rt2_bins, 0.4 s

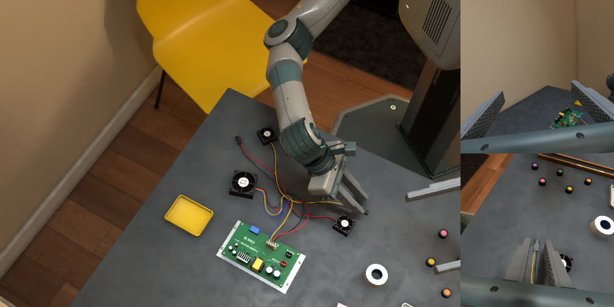R 444 328 41, -47 41 -79, 66 75 0, 26. L 456 516 305, 99 -16 -7, -15 -99 4, 128. Camera 883 756 1248, -15 -48 -86, -93 36 -4

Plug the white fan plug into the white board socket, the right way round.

0 126 130 117 128 128 128 202 128 128 128 128 128 128 0
